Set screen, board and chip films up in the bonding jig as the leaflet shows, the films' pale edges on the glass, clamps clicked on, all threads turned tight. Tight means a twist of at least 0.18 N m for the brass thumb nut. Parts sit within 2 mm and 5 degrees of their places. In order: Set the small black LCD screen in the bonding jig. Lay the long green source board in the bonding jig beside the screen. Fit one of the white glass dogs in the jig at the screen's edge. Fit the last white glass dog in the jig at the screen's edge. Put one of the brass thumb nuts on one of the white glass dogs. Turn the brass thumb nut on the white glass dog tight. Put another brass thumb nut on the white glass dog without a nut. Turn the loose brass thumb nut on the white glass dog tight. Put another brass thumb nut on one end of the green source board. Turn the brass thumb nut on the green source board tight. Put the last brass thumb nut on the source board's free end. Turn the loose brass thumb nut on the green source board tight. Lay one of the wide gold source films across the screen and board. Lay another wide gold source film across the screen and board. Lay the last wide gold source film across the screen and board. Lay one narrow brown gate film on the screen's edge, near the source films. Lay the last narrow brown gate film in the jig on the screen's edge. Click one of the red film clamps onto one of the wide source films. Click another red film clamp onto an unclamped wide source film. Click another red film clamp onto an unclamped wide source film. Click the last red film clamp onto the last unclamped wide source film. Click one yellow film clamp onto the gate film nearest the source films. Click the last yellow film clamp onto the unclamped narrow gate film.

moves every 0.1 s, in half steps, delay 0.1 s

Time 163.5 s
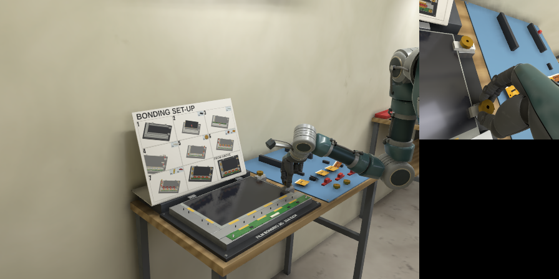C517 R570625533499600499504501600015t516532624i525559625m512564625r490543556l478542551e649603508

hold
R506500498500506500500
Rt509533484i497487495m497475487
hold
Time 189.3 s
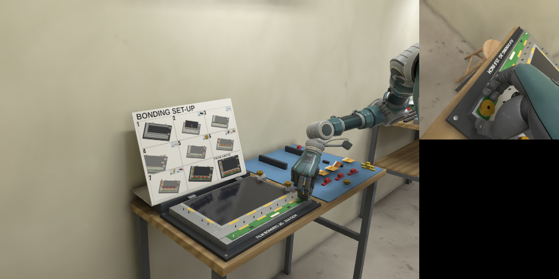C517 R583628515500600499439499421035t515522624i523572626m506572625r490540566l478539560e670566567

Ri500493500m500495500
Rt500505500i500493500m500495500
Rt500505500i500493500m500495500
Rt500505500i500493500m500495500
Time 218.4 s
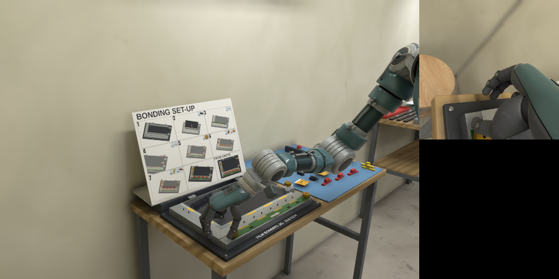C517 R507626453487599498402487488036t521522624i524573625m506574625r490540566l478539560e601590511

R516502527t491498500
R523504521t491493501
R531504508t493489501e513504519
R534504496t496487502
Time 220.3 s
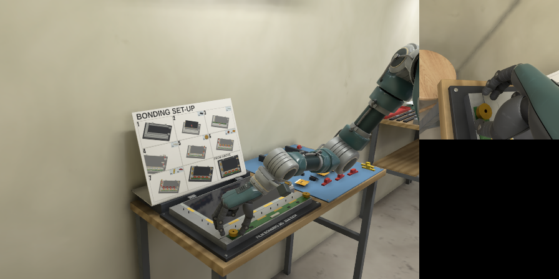C517 R516626456487599499402487488039t515520625i524573625m506574625r490540566l478539560e606593516

R476498475
R477500483
R476500494t501506499
R476500503t500507499
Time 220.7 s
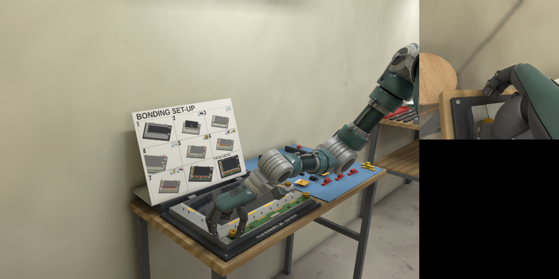C517 R511626451488599499401488488043t516515625i524573625m506574625r490540566l478539560e603592511

R481498513
R487498521t497506499
R496500526t495504499
R506500528t493501500
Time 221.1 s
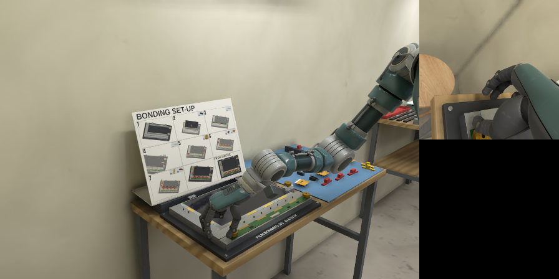C517 R507626453487599499402487488034t520524624i524573625m506574625r490540566l478539560e601590511

R516502525t493497500
R523502519t493493501
R529504508t495489501
R532502496t497486502
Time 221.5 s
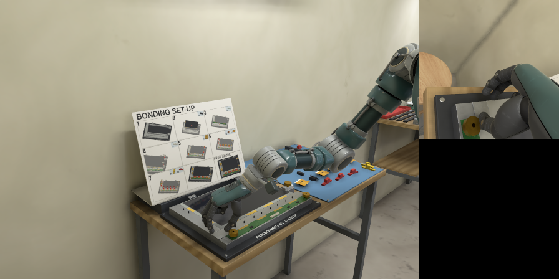C517 R509626458487599499402487489028t512531622i524573625m506574625r490540566l478539560e603591515

R529504484t500485502
R520504475t503486502
R510502469t507490502
R500500472t508497501
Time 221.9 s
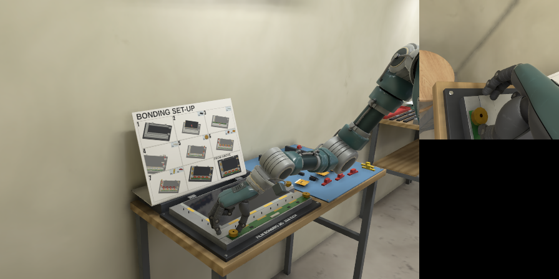C517 R513626456487599499402487488044t509514624i524573625m506574625r490540566l478539560e605592515

R489500479t506501501
R483502487t503505500
R480500495t500507499
R480498503t498508499
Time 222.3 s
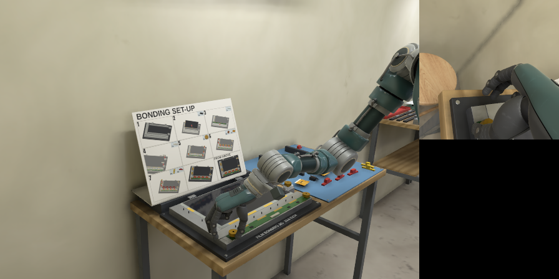C517 R511627452487599499402487488044t517514625i524573625m506574625r490540566l478539560e603592511

R483498511t498507499
R485498521t496507499
R494500526
R504500530t493502500e502496528
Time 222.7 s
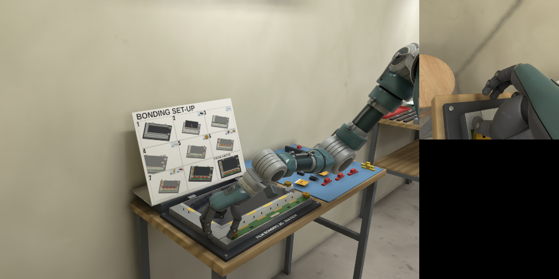C517 R507626453487599498402487488035t520523624i524573625m506574625r490540566l478539560e601591511

R518502525t492498500
R523502521t492494501
R530504506t494490501
R530502496t497486502
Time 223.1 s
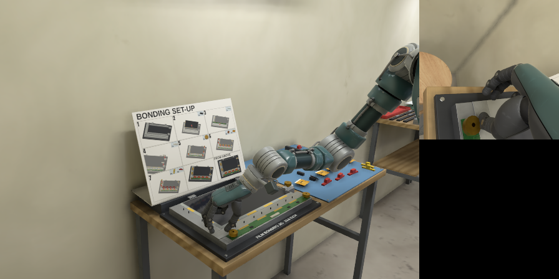C517 R509626458487599499402487489028t512530623i524573625m506574625r490540566l478539560e602591515

R527504484t500485502
R521504477t503487502
R510502469t506492501
R500500472t507498501
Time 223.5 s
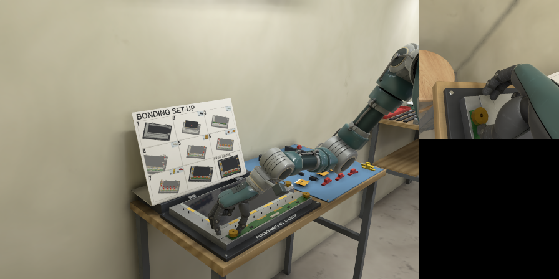C517 R513626456487599499402487488044t509514624i524573625m506574625r490540566l478539560e605592516

R489500479t506501500
R483498485t504503500
R480498495t502505500
R480500503t501505500
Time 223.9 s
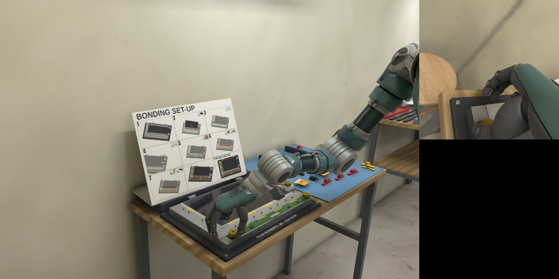C517 R511627451487599499402487488045t517513625i524573625m506574625r490540566l478539560e603591511

R483498513t499506499
R487498519t497506499
R496500526t494505499
R504502530t491503500
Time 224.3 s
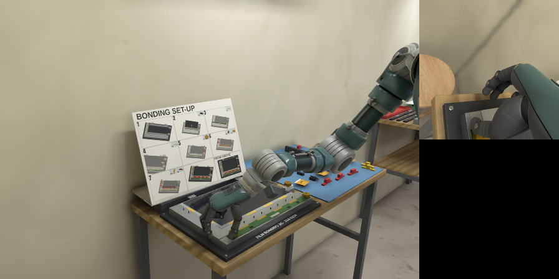C517 R507626453487599498402487488038t522520624i524573625m506574625r490540566l478539560e601590511

R516504527t490500500
R523504521t489495501
R529504510t490490501
R534504498t493485502
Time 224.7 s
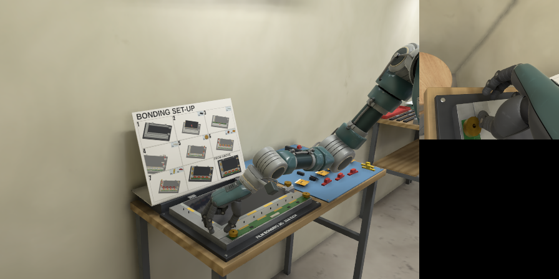C517 R509626458487599499402487489026t513532622i524573625m506574625r490540566l478539560e603591515

R537504488t498484502
R537504480t502485502
R523500483t505491501
R510500493t505501500
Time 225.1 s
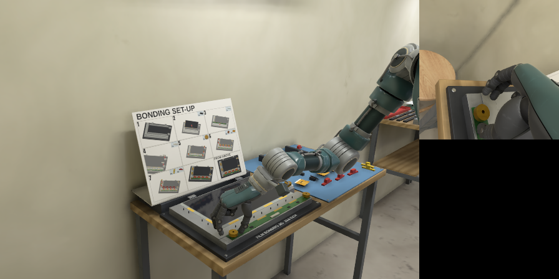C517 R516626456487599499402487488044t510515625i524573625m506574625r490540566l478539560e606593516

Rt504505500
Rt503506500
R500498498
R493498486
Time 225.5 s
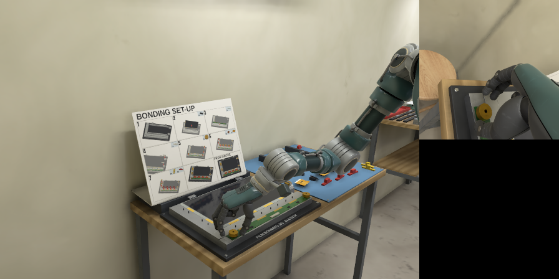C517 R516627456487599499402487488040t514519625i524573625m506574625r490540566l478539560e607593515

R484500475
R480500473
R477498479
R474498494t500502499
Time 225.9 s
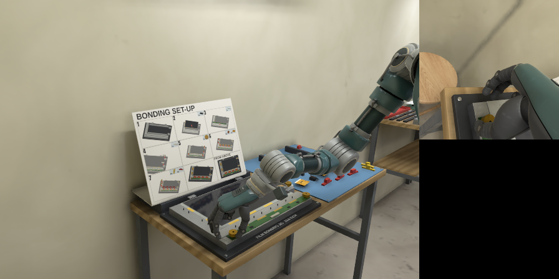C517 R512627451487599499401487488041t515518625i524573625m506574625r490540566l478539560e604592512

R474498504t500503499
R479500515
R485498523t498502500
R496500530t496501500e496494526
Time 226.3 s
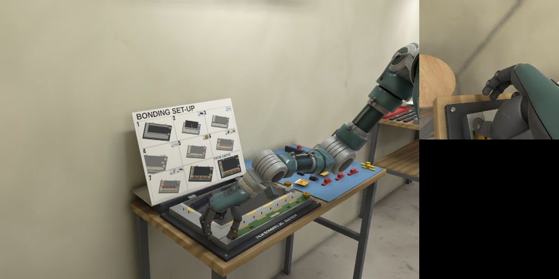C517 R507626452487599499402487488037t518521624i524573625m506574625r490540566l478539560e601591510

R508502530
R520502527t494496501
R529504518t494493501
R534504506t495490501
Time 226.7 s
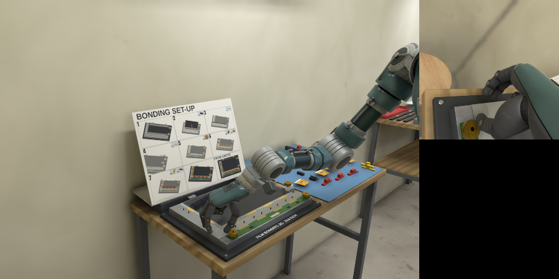C517 R508626458487599499402487489030t515528623i524573625m506574625r490540566l478539560e601590515

R534502494t498488501
R529502480t501488501
R522500475t504493501
R519500481t504497501
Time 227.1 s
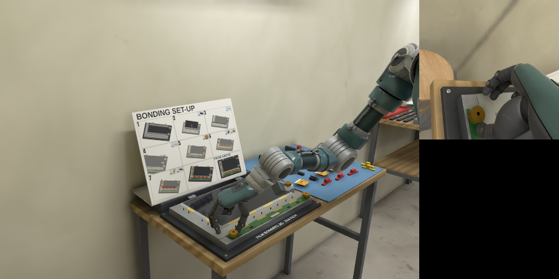C517 R513626457487599499402487488043t511516624i524573625m506574625r490540566l478539560e605592516

R516500493t503503500
R510500501t502505500
hold
Rt501503500
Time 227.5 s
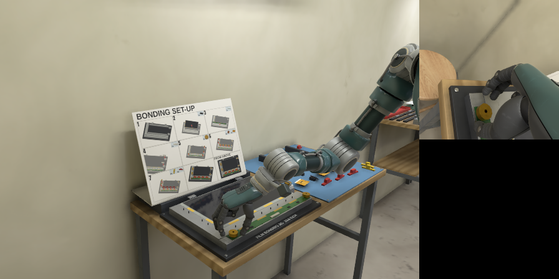C517 R516627456487599499402487488041t515518625i524573625m506574625r490540566l478539560e607593516

hold
R502498498500498500500t500503500i500498500m500498500
R502498498502488498500t500508499i499497500m500496499r500500499l501500499
R502500500502474496500t500502500i500499500m500498500r500501500l501500500
R504502500504460494500r500500501
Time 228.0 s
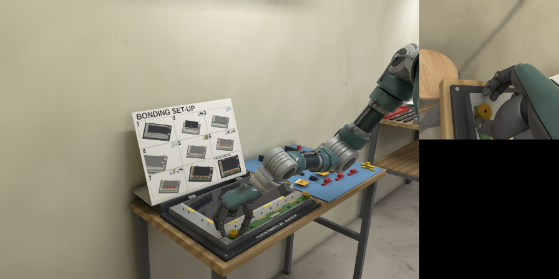C517 R516627455488599499402488482033t515523624i524571625m506571625r490540566l479539559e606592517

R504502502503450492500r500500501
R504500500503444492500
R504500500503444492500
R504500498503446492500
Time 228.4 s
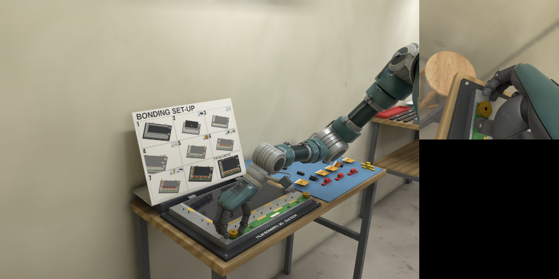C517 R517627456495600498414494449034t515522625i524572625m506571625r490540566l479539560e601587525

R504500500503450492500
R504500500503460492500
R504500500502472494500
R504500498500484498500
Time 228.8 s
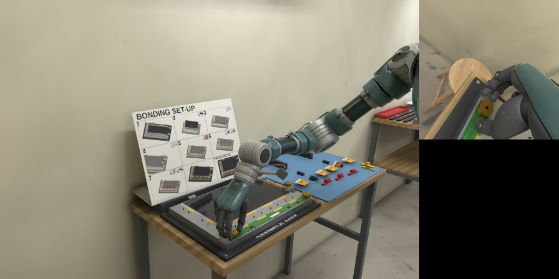C517 R517628456501600500435501424034t515522625i524572625m506571625r490540566l479539560e594580529

R502500498500494500500
hold
hold
Rt500504500i500497500m500497500
Rt500506500i500495500m500495500
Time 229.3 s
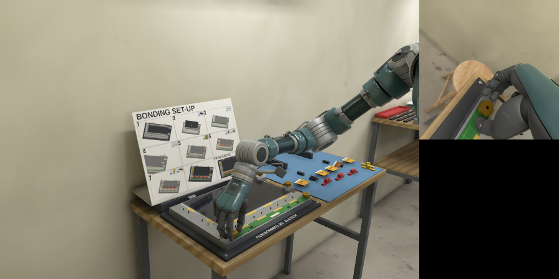C517 R517628456501600500438501421034t515522625i524572625m506571625r490540566l479539560e593579529

Rt500506500m500495500
Rt500505500i500495500m500495500
Rt500502500i500495500m500495500
Rt500500499i500495500m500495500
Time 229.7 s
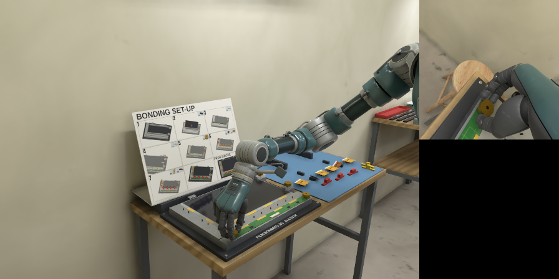C517 R517628456501600500438501421023t515528625i524566625m506566625r490540566l479539560e593579529

Ri500495500m500500499
Ri500495500m500500499
Rt500509498i499497499m500495498r500500499
R504498500t502522493i498492496m499488496r500500497l500500498
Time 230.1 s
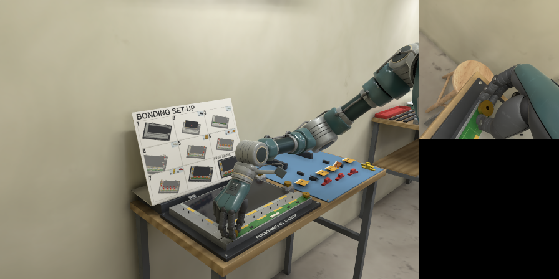C517 R517628456501600500438501421021t515527624i524562626m506564625r490540566l479539560e593579529

R504498500500502500500t503528490i497488495m499486495l500500497
R502498500502514500500r500500497
R500498500502530500500t502524491m500486494r500500497l501500497
R500498500502556500500t500523492r500500497
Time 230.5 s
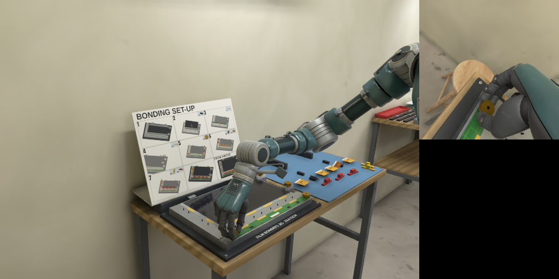C517 R517628456501600500436501424016t517531623i523561625m506563625r490540563l479539557e593580529

R500498500502576500500t501526490i498486495m499484493r500500497l501501498
R500498500502588500500t501525490i498487495r500500497l500500498
R500498500502590502500t501526489i498487495m499483492l500500498
R500498500502590502500t501525491m500484493r500501497l500500498
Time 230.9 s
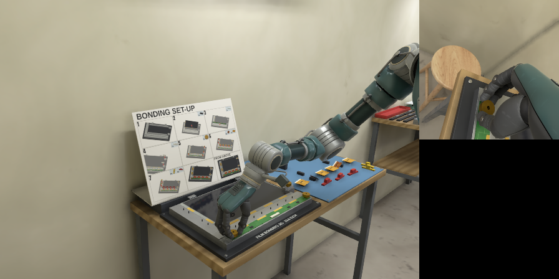C517 R517628456502600500407502463015t516532624i524560625m506563625r490540560l479540554e598586523

R500498502502590502500t501526490m500483492l500501498
R500498502502590500500t502530487i497486494m499481491e497508416
R502498502504590500500t504533485i497485494m498479490r499501499l500501499
R502498504504590500500l500501499
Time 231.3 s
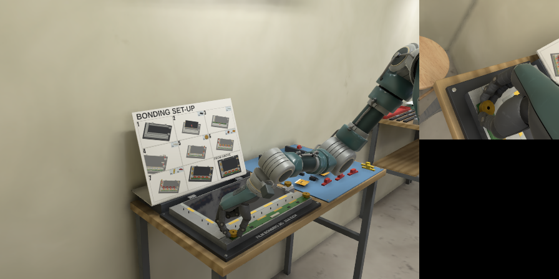C517 R517628455501600500403501526015t514531624i524559624m507564625r490541557l479541552e600591507

R504498504504584500500r500502499e469478428
R506498504502554500500
R504498504502522500500
R504498504
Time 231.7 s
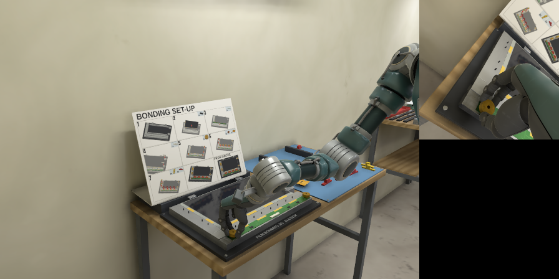C517 R516628455501600500430500572013t512532623i524559625m502562625r490542556l478542551e596588493

hold
R504498504500502498500e490492503
R504498504500514500500e484486501
R504498504498528500500t508532485i496484493m503481489e475480492
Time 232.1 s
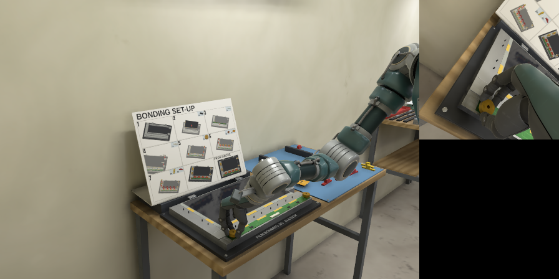C517 R516627456501600501432500574013t512533623i524559625m502562625r490543556l478542551e596588492

R504498502498548500500e463468478
R504498502500558498500e454458471
R506498504502542498500
hold
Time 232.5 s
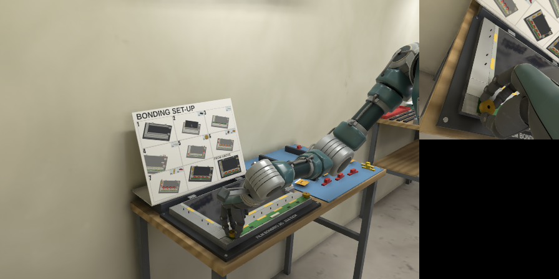C517 R516628456500600499457500590012t510533623i523559625m499560624r490543556l478542551e590582489

R508498503500506498500
hold
Rt512532486i497483493m506481490
hold
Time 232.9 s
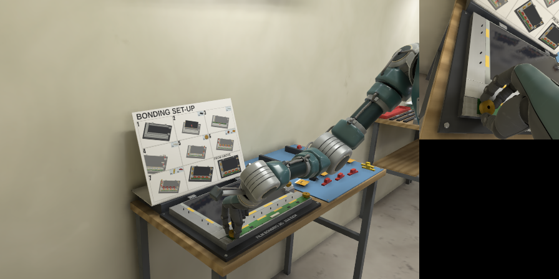C517 R516627456499600500464500593012t510532623i523559624m499560624r490543556l478542551e588581488

R508498502500514498500e486484493
R506500502500530498500e475472484
R506500502500550498500e464456470
R506500502500560498500e460446462
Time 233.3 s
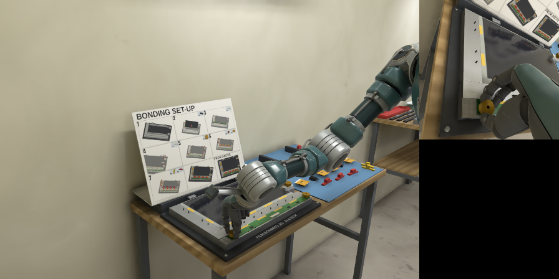C517 R516627456499600500477500597013t510532623i524559625m501561624r490543556l478542551e586578487

R506500502500544498500
Rt514533485i496483492
hold
hold
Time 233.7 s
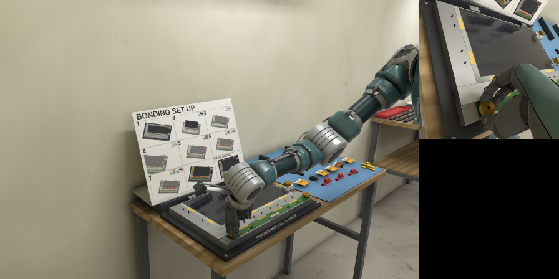C517 R516627456499600500501500600013t507532623i523558624m501561624r490543556l478542551e581572482

R510500499500516498500t517534485e487480489
R510500499500532498500e479464477
R508500500498550496500e471442460
R510500499498560496500e469424446
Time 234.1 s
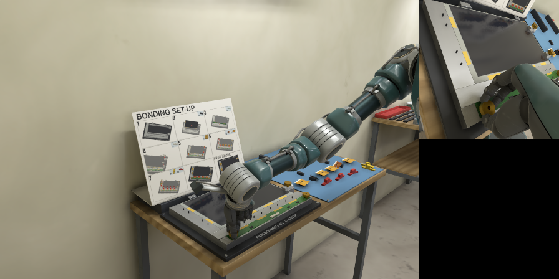C517 R515628457499600501515500599013t507532623i523558624m501561624r490543556l478542551e579569481

R510500499500544498500t518534484m504479489e477438455
R512498497500520498500e490468475
Rt521535484i498486494m505478488e497488488
hold
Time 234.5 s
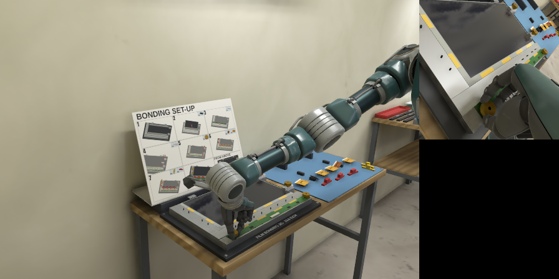C517 R515628457499600501538499593013t506531623i522557624m499561624r490543556l478542551e575559474

Rt517527490i498489496m506480490
Rt505509498i498496499m501494498
Rt498500500i499500500m496499500
R506500498498502500500t498499500i499499499m493501500
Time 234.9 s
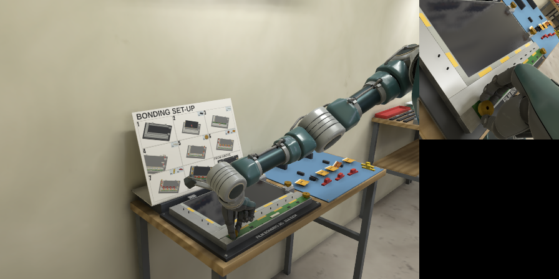C517 R516627457500600501538499592016t508530623i524560625m504562625r490543556l478542551e575559474

Rt498499500i499499499m497502500
Rt499498499i499500499m498503500
Rt503494500i499505500m500507500r500499502l500499501
Rt506492500i500510500m503509500r500499504l500499503
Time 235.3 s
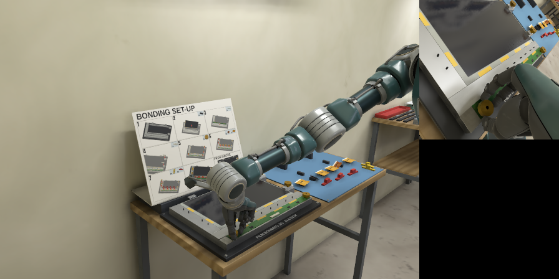C517 R516628457500600501539500592020t506528623i523562625m499564625r490543556l478541551e575559474

Rt507495501i500511500m505506500r500497505l501497504
Rt505498501i501506501r500499506l501499505
Rt503500501i501501501m503500501
Rm503500500r500501503l500500502
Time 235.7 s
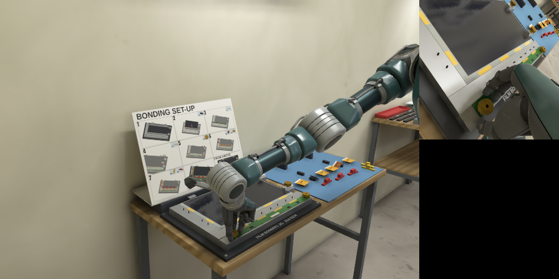C517 R516628456500600500539500592036t513522624i523573625m504572625r490540562l479539556e575559474

Rt501500500i500499500m502500500r500500502l500500502
Rt501500500
Rr500500502l500500502
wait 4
R506498502
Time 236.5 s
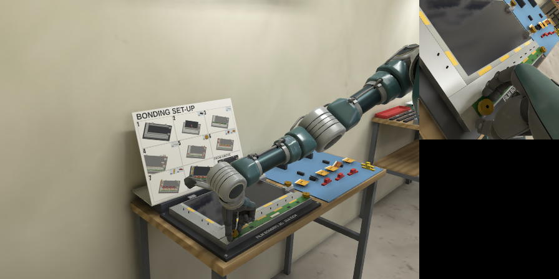C517 R516628457500600500539500592035t515522625i524572626m506571625r491541566l478539560e575559474

hold
hold
hold
R502498500500486500500e499506516
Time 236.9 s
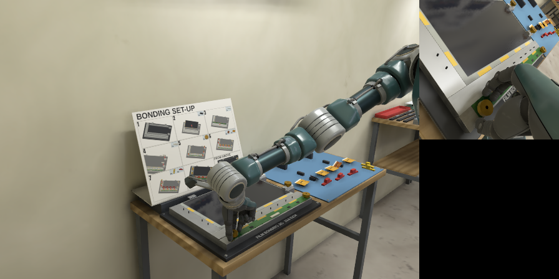C517 R517628457500600500539500592035t515522625i524572626m506571625r491541566l478539560e575560474

R502498500500470502500
R504498502500454502500e493522557
R504498500500444500500e488508567
R504498500502438500500e482496569
